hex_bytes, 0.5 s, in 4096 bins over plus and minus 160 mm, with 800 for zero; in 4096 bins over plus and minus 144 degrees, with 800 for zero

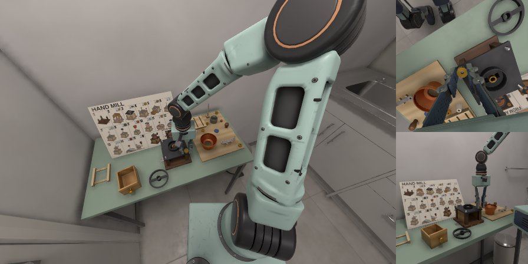R -60 571 359, 0 100 0, -99 0 -10, 22. Base. Camera 691, 0 77 64, 100 0 0

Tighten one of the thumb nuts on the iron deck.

7FA8138017FE7FCB52FFF800800800
